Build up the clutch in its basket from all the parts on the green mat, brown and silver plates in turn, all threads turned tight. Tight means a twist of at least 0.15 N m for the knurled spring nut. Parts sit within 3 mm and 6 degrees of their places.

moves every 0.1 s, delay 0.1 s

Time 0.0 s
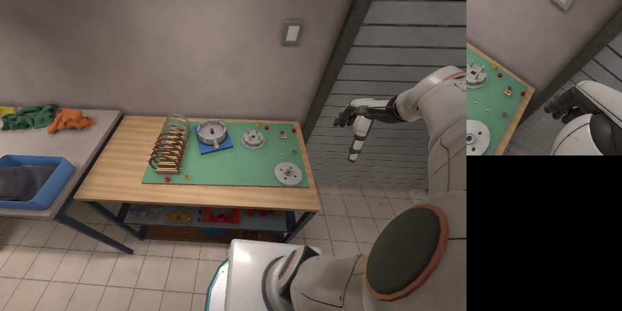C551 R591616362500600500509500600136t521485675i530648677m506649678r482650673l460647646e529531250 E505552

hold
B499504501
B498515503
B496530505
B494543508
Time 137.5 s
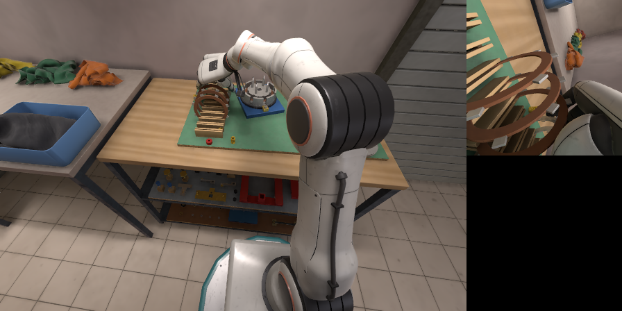C552 R483613434505579560400500509090t521490677i521640678m509563594r486559584l469558576e535539297 E505552

R501496498t500515503i500486503m500500497r500501497l500501498
R500493498
R500491498t500515503i501485503m500500498r500502498l501501498
R501490499
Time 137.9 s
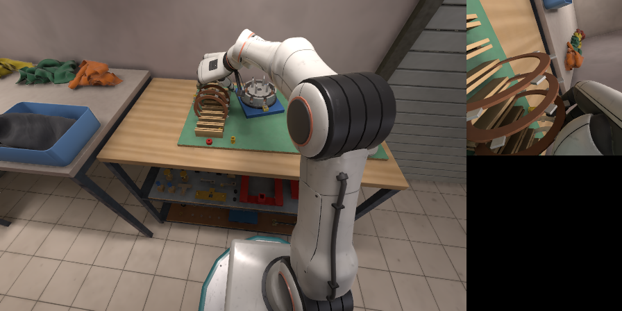C552 R479608438505579561400499509089t521491677i521640678m509563591r486560581l469559574e532535300 E505552

R501490499
R501491499
R500492499
hold
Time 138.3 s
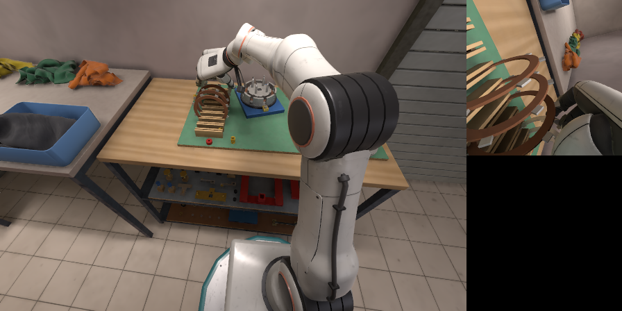C552 R479605438505579561400500509089t521491677i522640679m509563590r486561580l469559572e532535300 E505552

R501498499
hold
hold
R501497499
R501493499
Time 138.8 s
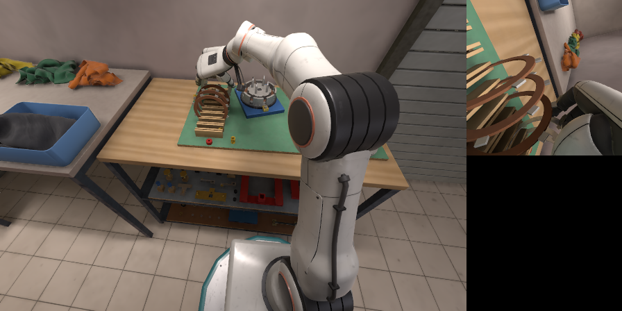C552 R483607434505579560400500509089t521491677i522640679m509563590r486561580l469559572e536538296 E505552

R503488499
R506484498
R513479498
R520476497
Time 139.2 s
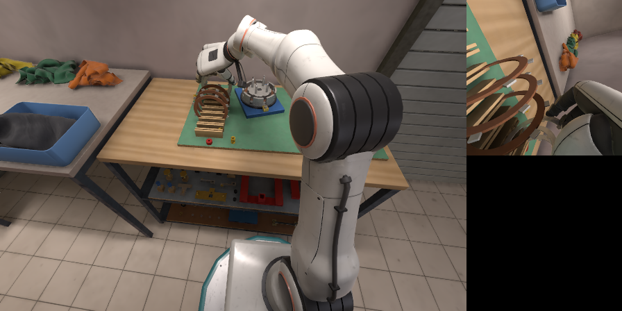C552 R480600437505579561400500509089t521491677i522640679m509563590r486561580l469559572e533534299 E505552

R526474497499500501500
R529475497
R529478498497502502500
R525482499494504504500
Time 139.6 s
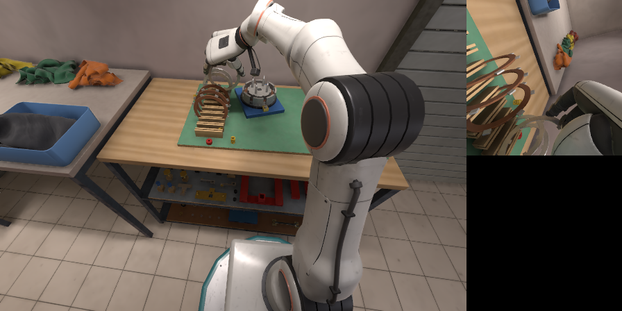C552 R496592432504580560400498509089t521491677i522640679m509563590r486561580l469559572e540536292 E505552

R521488501492506507500
R518493503490508509500
R515496504488509510500
R513497504488510510500
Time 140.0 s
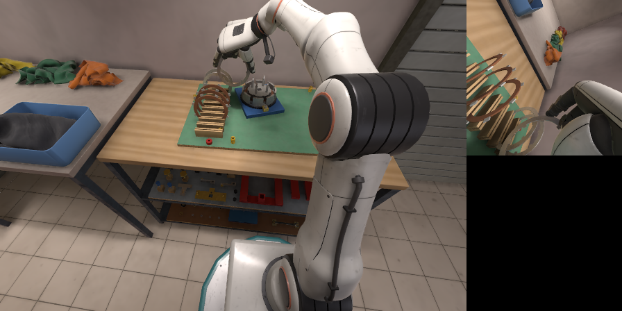C552 R503588433501586550402490518089t521491677i522640679m509563590r486561580l469559572e542538296 E505552

R513498504488510510500
R514497504488509510500
R514498504488509510500
R514498504488510510500
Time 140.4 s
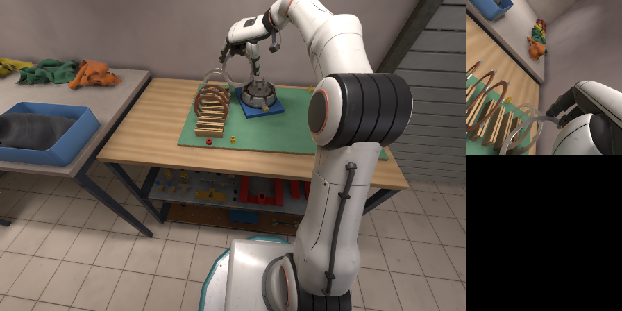C552 R509588434491595531409480537089t521491677i522640679m509563590r486561580l469559572e546543304 E505552

R514498504488510511500
R514499504489509511500
R514499504489509510500
R514499503488509510500
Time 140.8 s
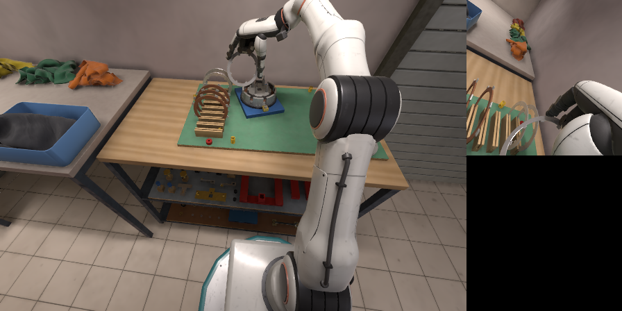C552 R511584439479597515420474554089t521491677i522640679m509563590r486561580l469559572e546544314 E505552

R514500503488509511500
R514502504488510511500
R514503503488510510500
R514505503488509510500t501515503i499485502m500501499r500500499
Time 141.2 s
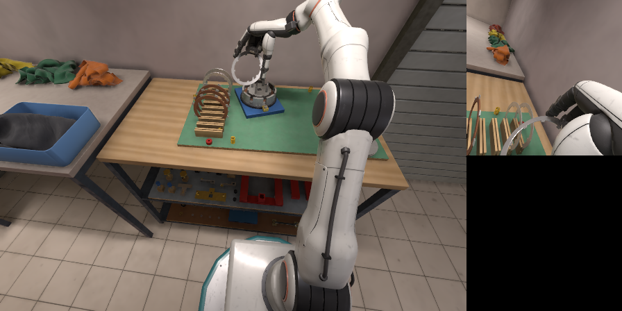C552 R516585440464593501433474570089t521491677i522640679m509563590r486561580l469559572e550548319 E505552

R514507503489509510500
R514508503489509510500
R514508502488510511500
R514509503488510511500
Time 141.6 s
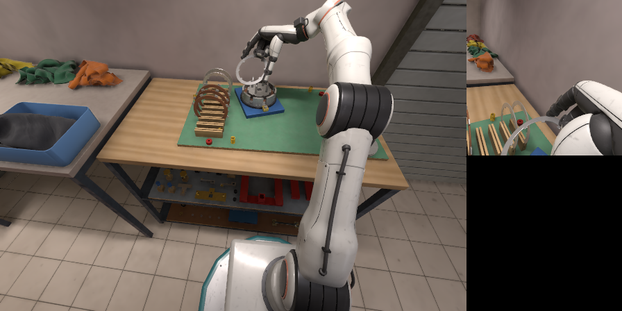C552 R521588441452587492446478581090t521491677i520640678m509564589r486561580l469559572e553551321 E505552

R514509503488509510500
R513509502489509510500
R514509501489510510500
R513509501489509510500
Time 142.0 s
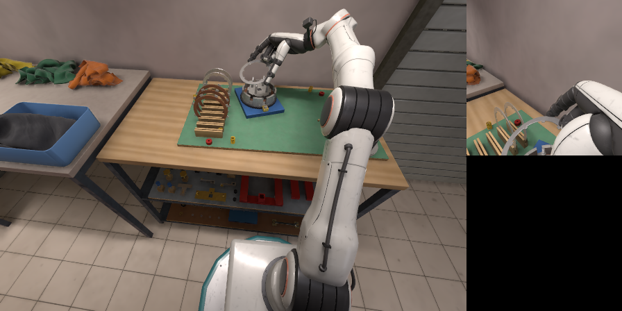C552 R526592442435574484464488592090t521491677i520640678m509564589r486561580l469559572e558554323 E505552

R512510502490508509500
R509512501491507507500
R506512500494505505500
R504511500497503503500
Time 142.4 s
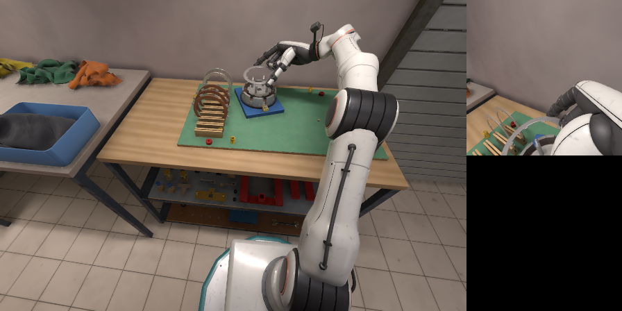C552 R530596443425563482475497597090t521491677i520640678m509564589r486561580l469559572e560556324 E505552

R502509499
R500506499
R500501499
hold
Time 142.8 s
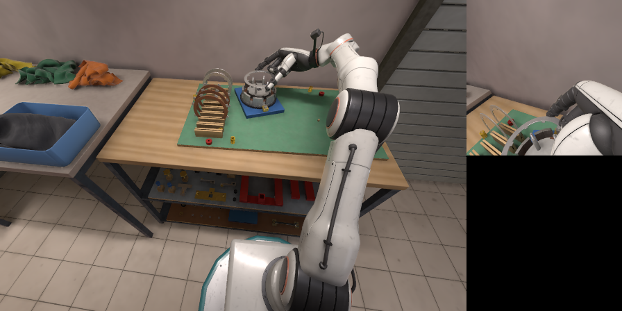C552 R531600443422561483478499597090t521491677i520640678m509564589r486561580l469559572e561556324 E505552

Rt500515503i502485503
hold
hold
R501500500499500501500
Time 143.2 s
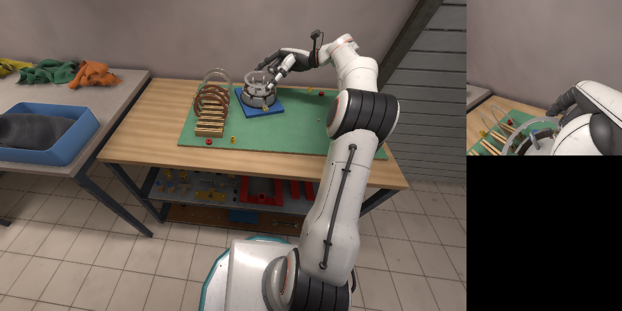C552 R531600443423561483478499597090t521491677i522640678m509564589r486561580l469559572e561556324 E505552

R501502500499499503500
R502505500499499503500
R502508500500500503500
R502510500500500503500
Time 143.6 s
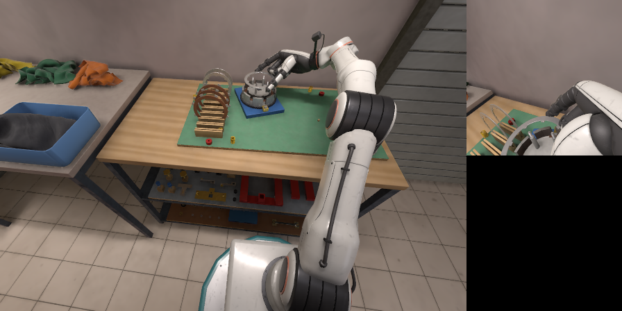C552 R531602444421558481477500597090t521491677i522640678m509564589r486561580l469559572e562558326 E505552

R501512500499500503500
R500512499
R500511499
R500508499
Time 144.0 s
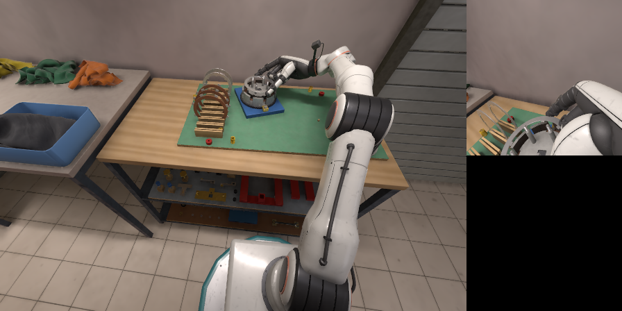C552 R532608444419555481477500597090t521491677i522640678m509564589r486561580l469559572e563560327 E505552

R500505499
R500502499
R500501499
hold
hold
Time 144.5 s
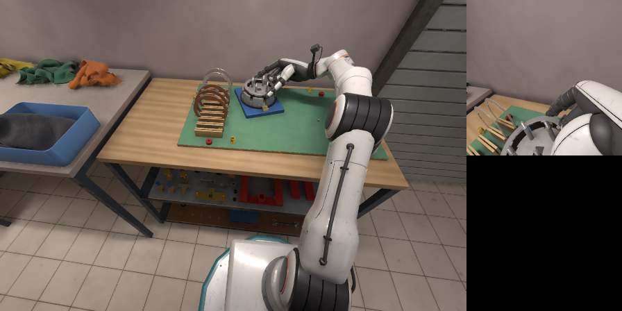C552 R532610444419556481477500597090t521491677i522640678m509564589r486561580l469559572e563560327 E505552

Rt500511502i500489502
Rt500504501i500496501
Rt500499500i500501500
Rt500499500i500501500
Rt500499500i500501500
Rt499498500i500502500
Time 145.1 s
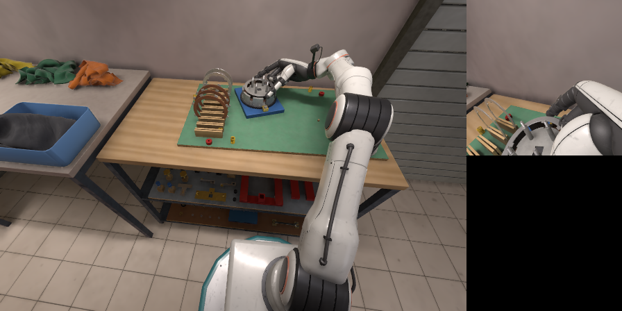C552 R532610444419556481477500597092t522490677i522641678m509564589r486561580l469559572e563560327 E505552

Rt499497499i500503499
hold
Rt500498499
Rt500499500
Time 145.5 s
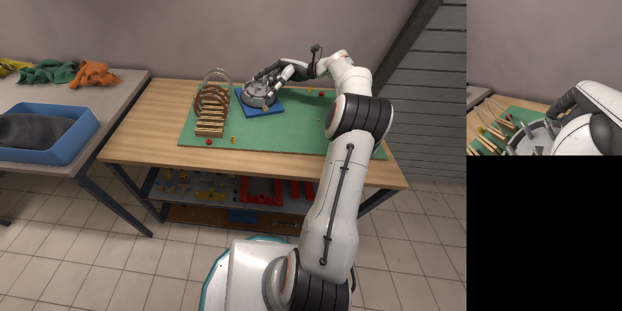C552 R532610444419556481477500597094t521487676i522640679m509564589r486561580l469559572e563560327 E505552

hold
Rt500501501
Rr501500500l499500500
hold
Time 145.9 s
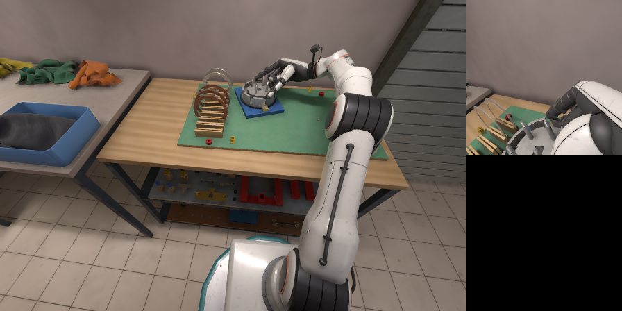C552 R532610444419556481477500597095t521486676i522640679m509564589r486561580l469559572e563560327 E505552

hold
Rr499500500l501500500
hold
hold
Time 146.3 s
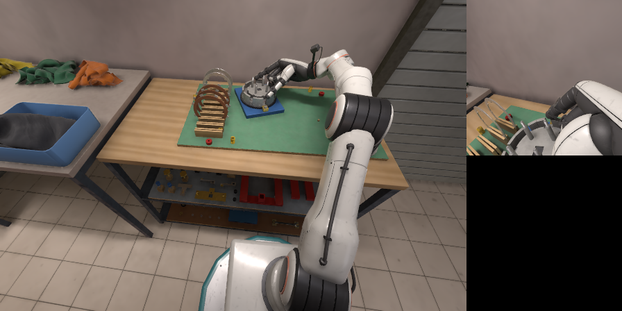C552 R532610444419556481477500597093t522488676i522640679m509564589r487561580l468559572e563560327 E505552

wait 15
Rr500501500
hold
hold
hold
hold
hold
hold
hold
hold
hold
Rr499500500
hold
hold
Rr500499500
hold
hold
Rr501500499l499500500
Rl499500500
hold
Rr500501500l501500500
Rr499501500l502500500
hold
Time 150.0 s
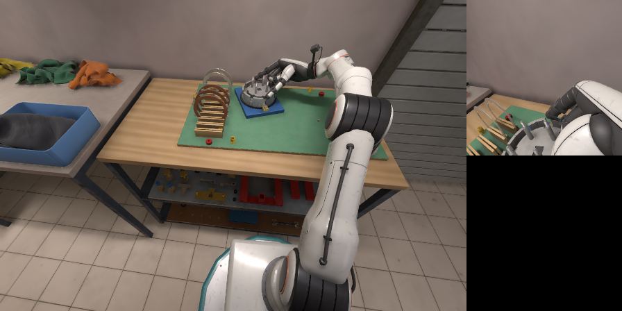C552 R532610444419556481477500597093t521488676i522640679m509564589r486561579l469559572e563561327 E505552

Rr499500500
Rr499500500
hold
hold
Rr501500500
hold
Rl500500501
Rl500500501
Rl500501500
Rl501500500
Rr499500500
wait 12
Rr501500500
hold
hold
Rr499500500
hold
hold
hold
hold
Rr500501500
hold
hold
hold
hold
hold
hold
hold
R499496499r500500501
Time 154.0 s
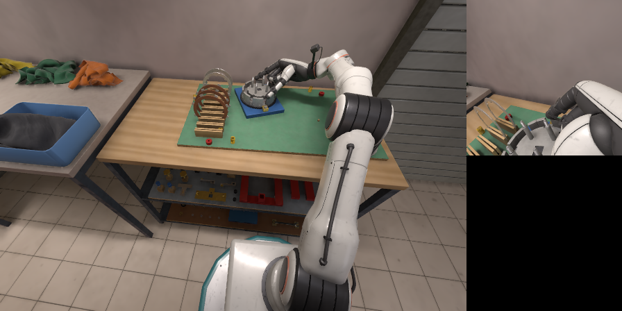C552 R532610444419556481477500597093t521488676i522640679m509564589r486561579l469559573e563560327 E505552

R499491499500499500500t500498500i500508498m500498507r500499503l500499502
R499483499t500497499i500509497m500499508r500497510l501496505
R500476498m500500508r500498506l502496506
R497468496503499498500m500500508r500496506l501498507
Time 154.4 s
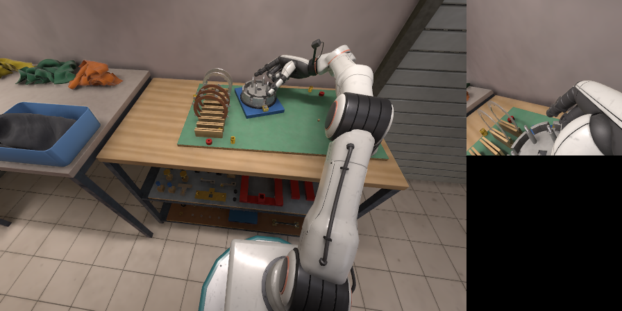C552 R532605444419556480476500597097t521486675i522644678m509563596r486558586l469556576e563560327 E505552

R494465494505497496500t500499500m500499507r500498505
R487467490509495493500m500499506l500501504
R482473485513493489500l501500503
R475480479517491485500r500501502
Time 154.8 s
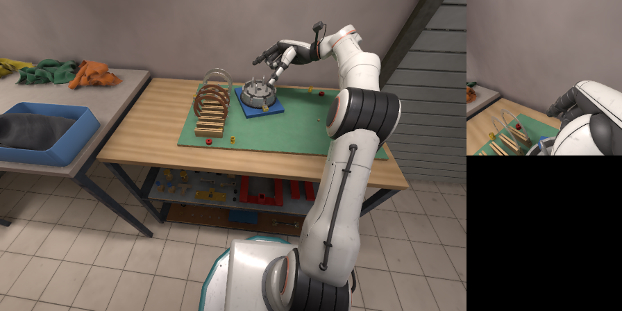C552 R527590440427567483469490594098t521484675i522644678m509562605r486556592l470556583e558552321 E505552

R471488475520489483500
R468493473522487481500
R468495473522487480500
R467496472522487480500
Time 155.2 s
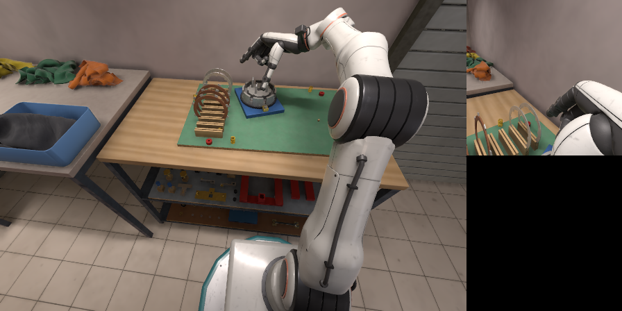C552 R516588431448585496450474583097t521484675i522644678m509562605r486557593l470555584e551541310 E505552

R468497471522487481500
R467498470523487481500
R467498470523487480500
R468499470522487480500
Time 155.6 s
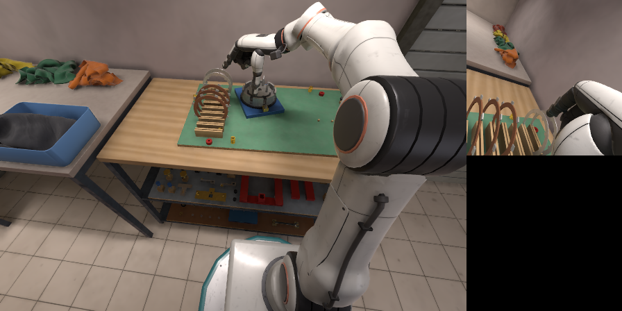C552 R506591416474594521427467560097t521484675i522644678m509562605r486557593l470555584e546534286 E505552

R469500470522487481500
R469500470522487481500
R469500470522487481500
R469503471521487481500
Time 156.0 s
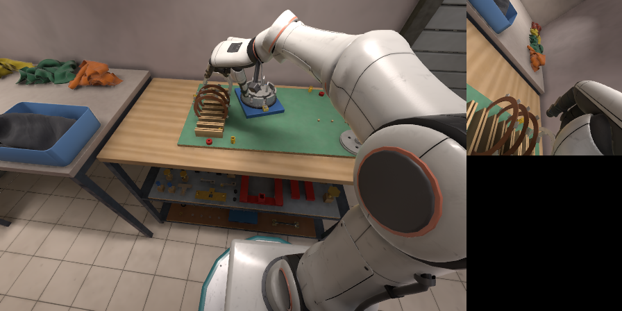C552 R492591404498584554407478530097t521484675i522644678m509562605r486557593l470555584e543529262 E505552

R471505472520488482500
R477510477518490485500
R482514482514491489500
R489518488508494493500
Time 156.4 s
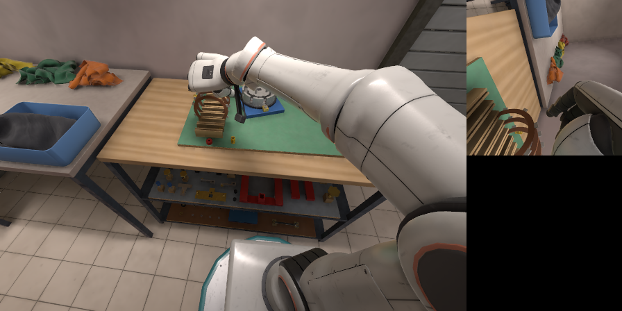C552 R481594395506565576401496511097t521484675i522644678m509562605r486557593l470555584e546529251 E505552

R495517494504497496500
R498513497
R499508499
hold
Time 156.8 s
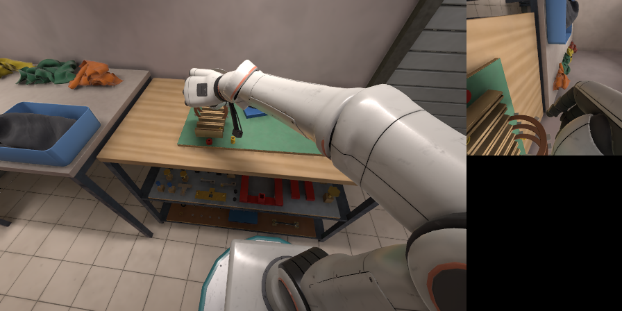C552 R479600393506562578400500508097t521484675i522644678m509562605r486557593l470555584e546529251 E505552

hold
hold
hold
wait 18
R501502500
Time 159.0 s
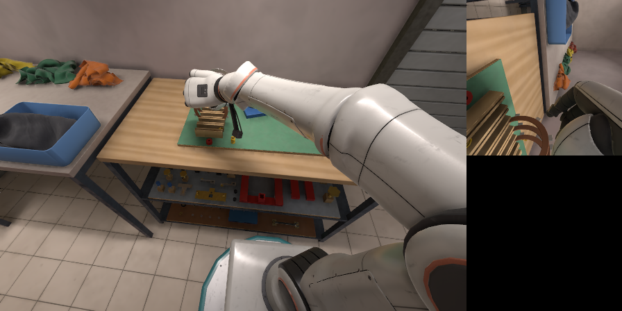C552 R479600393506562578400500508097t521484675i522644678m509562605r486557593l470555584e546529251 E505552

R501505500
R500509501
R500511502501500500500
R500514504
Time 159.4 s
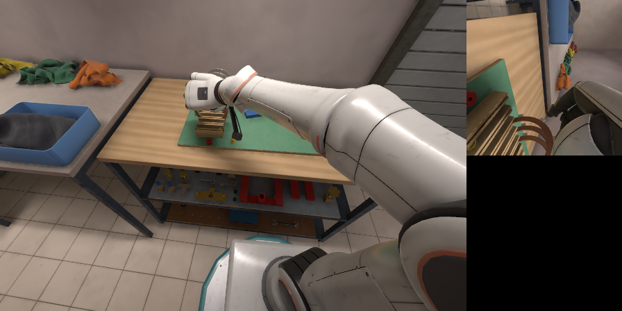C552 R479604394506562578400500508097t521484675i522644678m509562605r486557593l470555584e545529253 E505552

R501515506
R501515507
R501513507
R501510507
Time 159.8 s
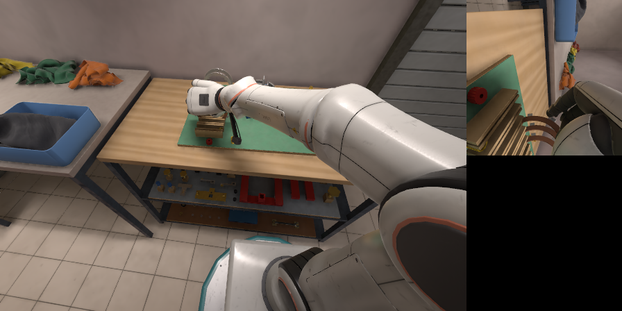C552 R479611397506562578400500508097t521484675i522644678m509562605r486557593l470555584e544529258 E505552

R502506506
R502503503
R501502501i500505498
R501500501i500505498
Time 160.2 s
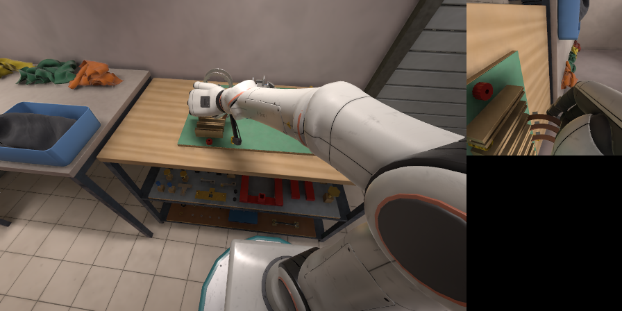C552 R479613399506562578400500508098t521484675i522645677m509562605r486557593l470555584e543529260 E505552

Ri500506498
hold
Ri500506498
Ri500501500
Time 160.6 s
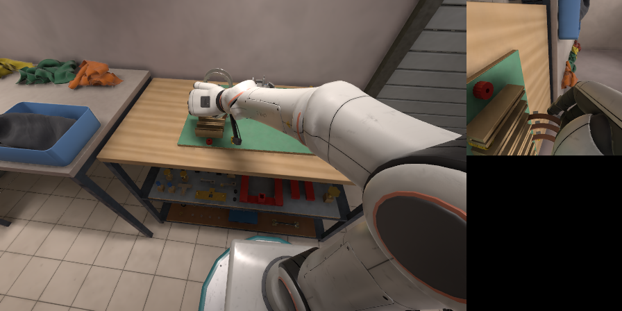C552 R480613399506562578400500508101t521484675i522650676m509562605r486557593l470555584e543529260 E505552

Rt500507501i500496501
Ri500494502
Rt500507501i500493502
Rt500504501i500492502
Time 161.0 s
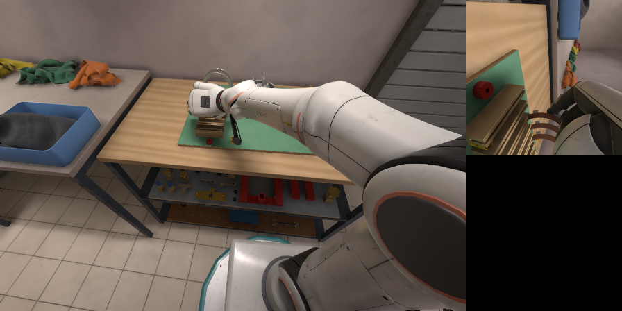C552 R479613399506562578400500508093t521490676i522646677m509562605r486557593l470555584e543529260 E505552

Rt500510502i500487503m500500497r500501498l500501498
Rt500517504i500483504m500499495r500500496l501500496
Rt500519504i500482504r500500496l501501496
Rm500500495r499500496l501501496
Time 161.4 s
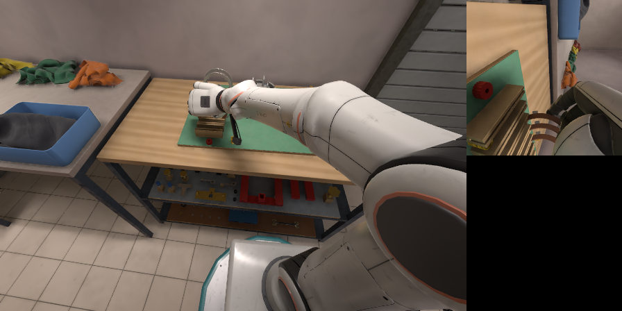C552 R479613399506562578400500508091t521490677i521643678m509561601r486557590l470556581e543529260 E505552

Rt501518503m500500495r499500496l501501496
Rm500500496r500501496l500501497
Rm500500496r500501496l500501497
Rm500500496r500501496l500501497
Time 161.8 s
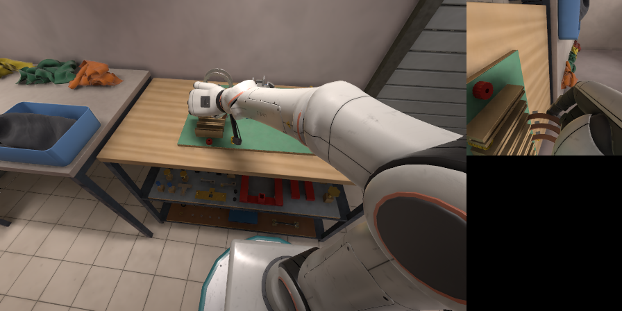C552 R479613399506562578400500508091t521490677i521644678m509561596r486558585l470557577e543529260 E505552

R501498499m500500496r500501496l500501497
R501496499m500501497l500501497
R501492499m500501497r499502498
R501487499
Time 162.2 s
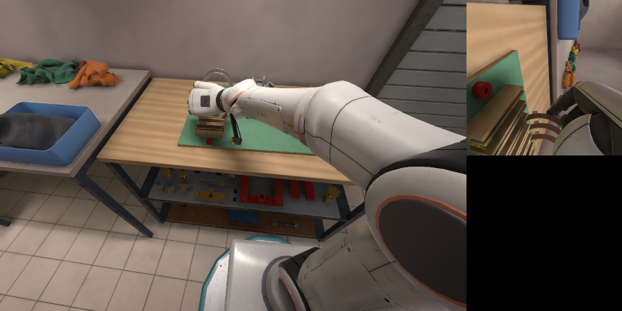C552 R480612399506562578400500508091t521490677i521644678m509562590r486559581l469559573e543529259 E505552

R502482499m500502499r499502499
R505479499
R512477498
R521476497
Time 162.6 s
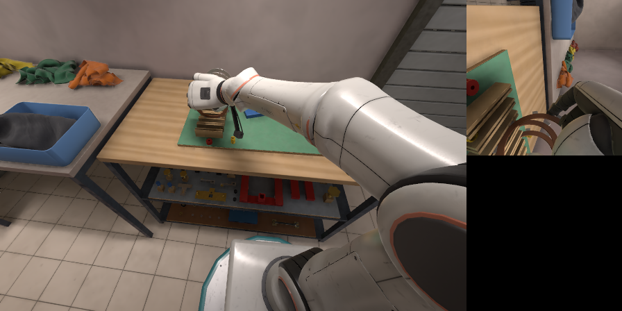C552 R482603398506562578400500508092t521490677i521644678m509564589r485560580l469559572e544529255 E505552

R531477497
R539477497
R544478497499501501500
R544479498498502502500
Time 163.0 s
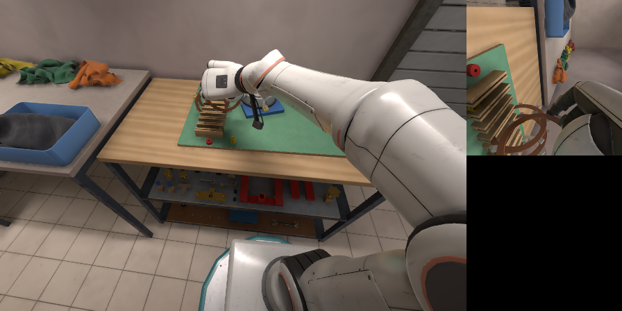C552 R495594397505562579400499508092t521490677i521644678m509564589r485560580l469559572e546529249 E505552

R539483503496505504500
R531487509493509508500
R524492515489513512500
R518495519487515515500
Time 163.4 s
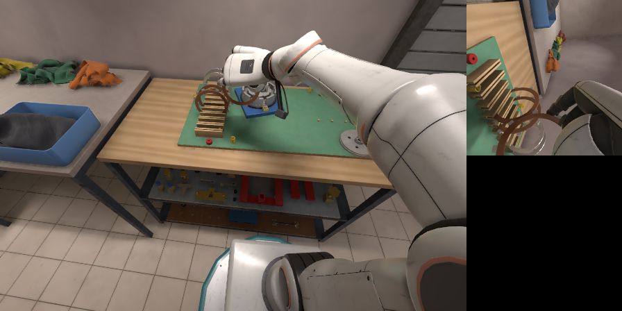C552 R512588400506571571403487520092t521490677i521644678m509564589r485560580l469559572e544529249 E505552

R514497522486517517500
R513497523486518519500
R512498523486518519500
R513498523486518519500
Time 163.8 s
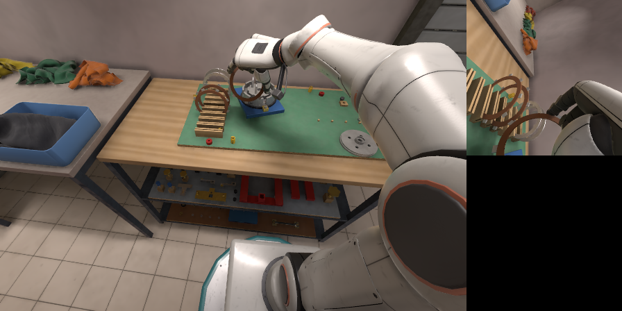C552 R516588408501584554416472545092t521490677i521644678m509564589r485560580l469559572e544529257 E505552

R513498523486518519500
R514499522486518518500
R514501522487518518500
R514503522487518519500
